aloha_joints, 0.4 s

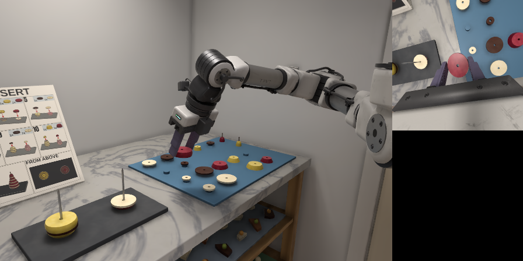R joints 52 94 -76 131 -103 91 75, 681 88 128, 44 3 -90, 5 -100 0, 47. Torso joints 622. Base. Camera 174 530 352, 70 -67 -25, -69 -72 2
[0.909, 1.635, -1.334, 2.281, -1.804, 1.591, 1.307, 0.42, 0.622, 0.000, 0.000, 0.000]

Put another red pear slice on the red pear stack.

[0.605, 1.685, -1.362, 2.115, -1.816, 1.631, 1.440, 0.41, 0.622, 0.000, 0.000, 0.000]
